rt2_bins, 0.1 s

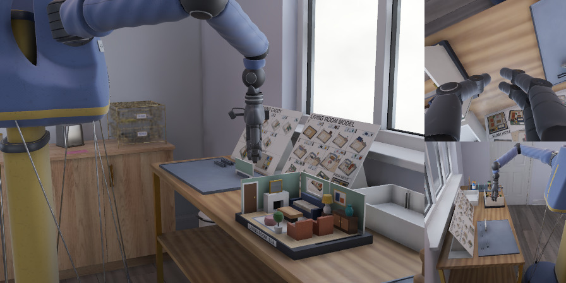R 650 -329 173, 2 4 -100, 25 97 5, 15, tips 0 -20 177, 15 18 178, -15 18 178. Base. Camera 196 -1858 508, 19 96 -18, 98 -20 -2

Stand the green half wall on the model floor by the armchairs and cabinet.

0 132 151 128 129 128 110 229 128 128 128 128 128 128 128 128 128 128 128 128
